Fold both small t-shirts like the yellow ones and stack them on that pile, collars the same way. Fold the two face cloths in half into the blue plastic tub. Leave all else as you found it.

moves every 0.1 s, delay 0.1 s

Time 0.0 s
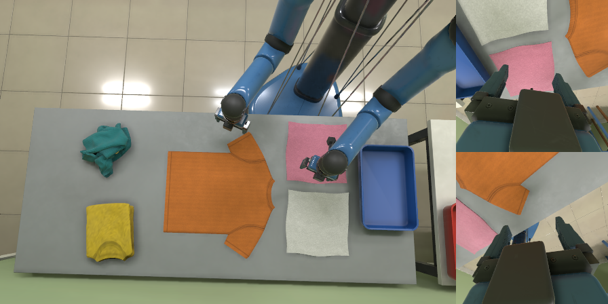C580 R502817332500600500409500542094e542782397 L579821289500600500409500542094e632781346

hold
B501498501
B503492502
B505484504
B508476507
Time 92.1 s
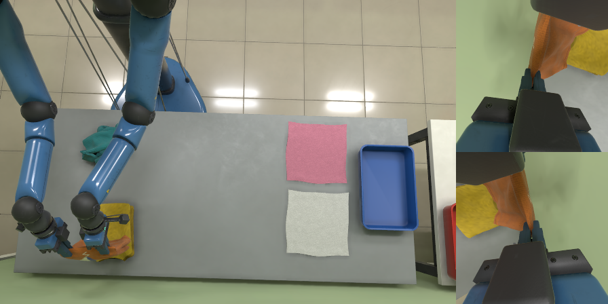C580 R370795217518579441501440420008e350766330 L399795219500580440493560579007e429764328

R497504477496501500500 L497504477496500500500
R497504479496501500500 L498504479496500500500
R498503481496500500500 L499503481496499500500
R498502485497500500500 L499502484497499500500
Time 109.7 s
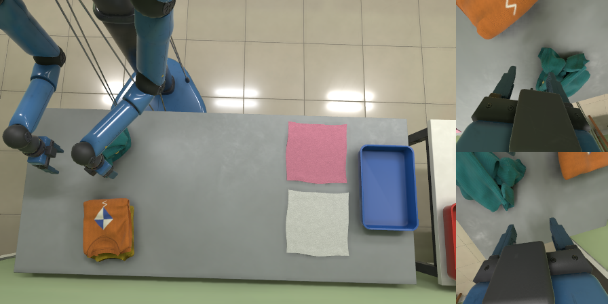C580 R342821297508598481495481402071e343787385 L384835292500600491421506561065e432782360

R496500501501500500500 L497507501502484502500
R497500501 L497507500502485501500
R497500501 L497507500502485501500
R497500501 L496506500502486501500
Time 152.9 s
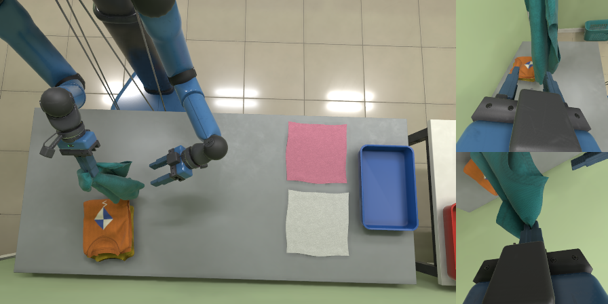C580 R402752278517570431595471494005e367778355 L438780280414539468482536592052e459785368

R500499500500499501500
hold
hold
hold
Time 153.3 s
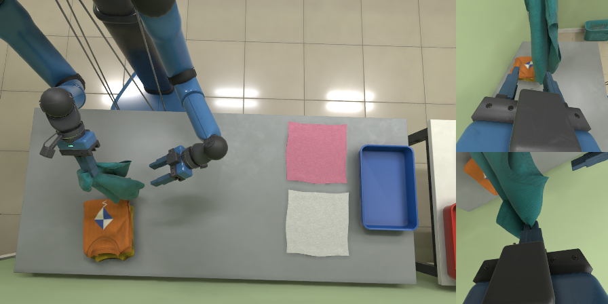C580 R402752278517570431596472494005e367778355 L438780280414539468482536592052e459785368

hold
hold
hold
L499506504500499501496
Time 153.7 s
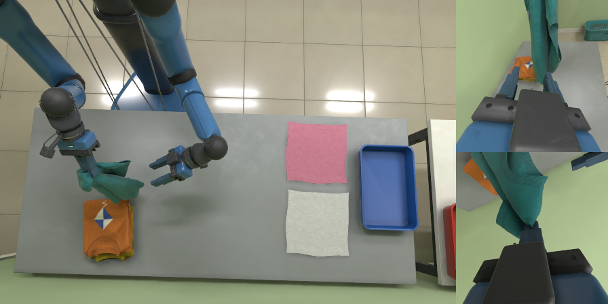C580 R402752278517570431596472494005e367778355 L438780280414539468482536592052e459785368

L498513508499499501494
L497518511499500502500
L495521513499500502496
L492524514499499502500
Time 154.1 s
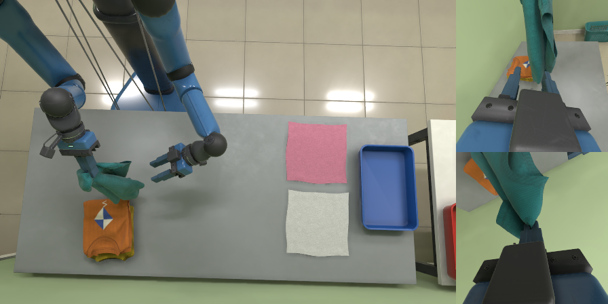C580 R402752278517570431596472494005e367778355 L437786284413537467481536591042e457786372

L490525514499499502500
L488525513499500503500
L486525512499500503497
L485522510499500502500
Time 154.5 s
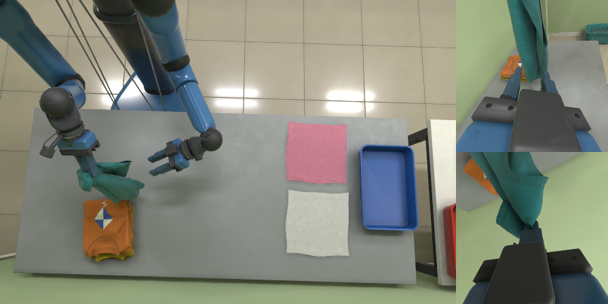C580 R402752278517570431596472494005e367778355 L432798290412532466479537591039e453787382

L484520507500501502500
L483517505500501502500
L482514504
L485510503500500501500
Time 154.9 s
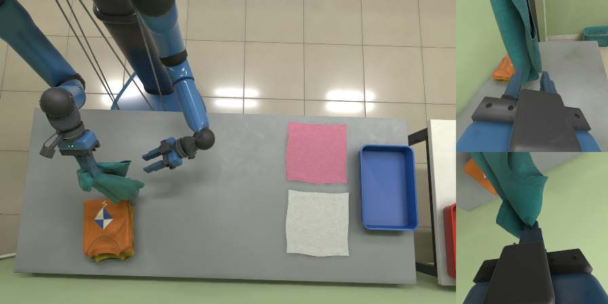C580 R402752278517570431596472494005e367778355 L425806293410529467478537591039e450787387

L488507502
L493504502500500501500
hold
hold
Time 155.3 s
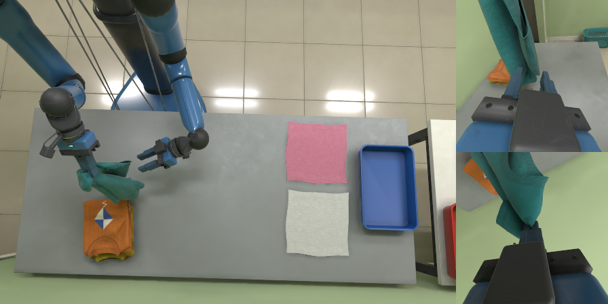C580 R402752278517570431596472494005e367778355 L420809294410528467478536591039e450787389

hold
L495501497
L488502495
L483504494
L481505492
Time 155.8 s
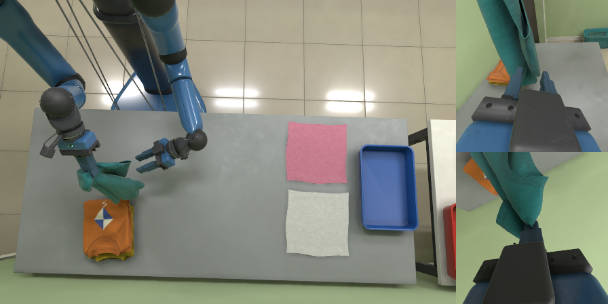C580 R402752278517570431596472494005e367778355 L418809293410528467478536591039e450787389

L480505491
L481505492
L484504493
L487503495
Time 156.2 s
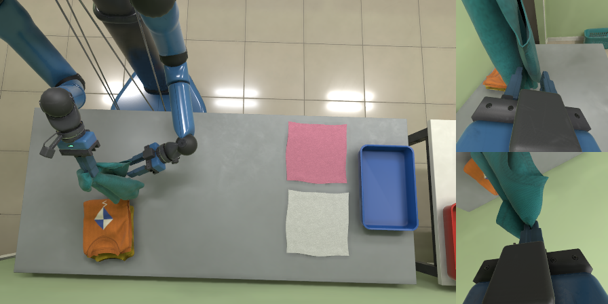C580 R402752278517570431596472494005e367778355 L409812289410528467478536591039e451787387

L493501497
hold
L500500501500500500497
L500500501
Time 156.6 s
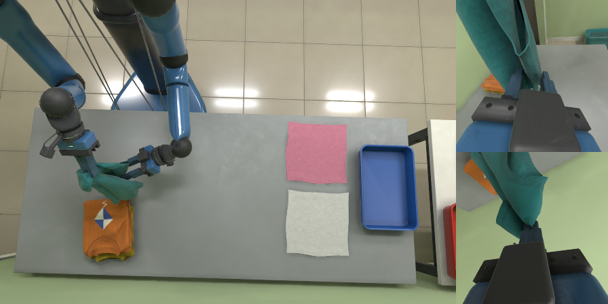C580 R402752278517570431596472494005e367778355 L405813287410528467478536591039e451787386

hold
hold
hold
hold
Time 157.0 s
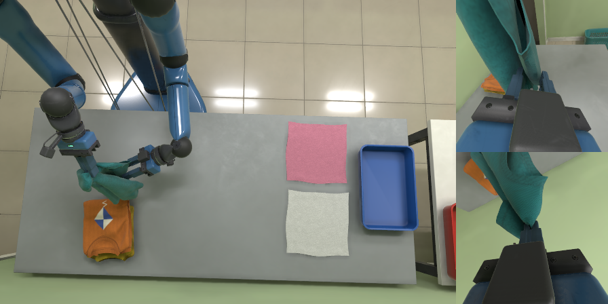C580 R402752278517570431596472494005e367778355 L405813287410528467478536591036e451787386

hold
hold
L500500500500500500503
hold
hold
L500499500500500500492
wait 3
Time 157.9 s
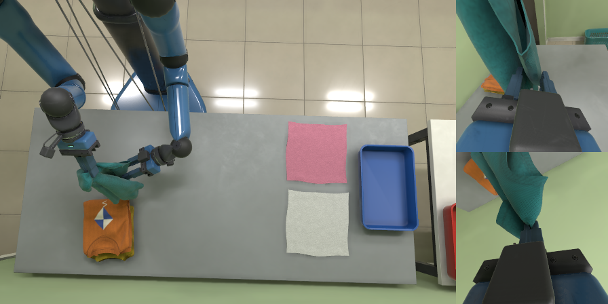C580 R402752278517570431596472494005e367778355 L405813287410528467478536591031e451787386

hold
hold
L500500501500500500490
hold
L500500500
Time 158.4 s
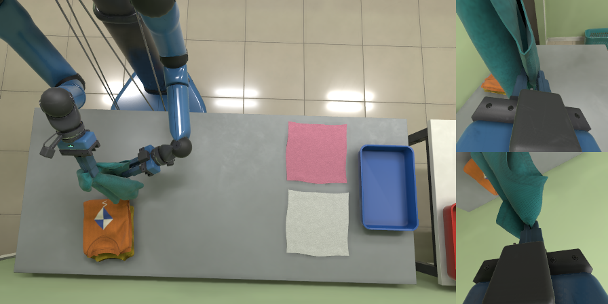C580 R402752278517570431596472494005e367778355 L405813287410528467478536591018e451787386

hold
L500499500500500500491
hold
hold
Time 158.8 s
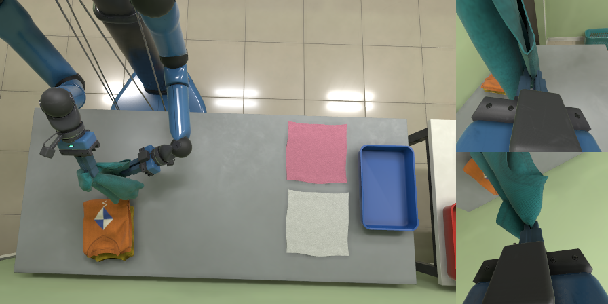C580 R402752278517570431596472494005e367778355 L405813287410528467478536591009e451787386

hold
L500500500500500500495
L500500500500500500495
hold
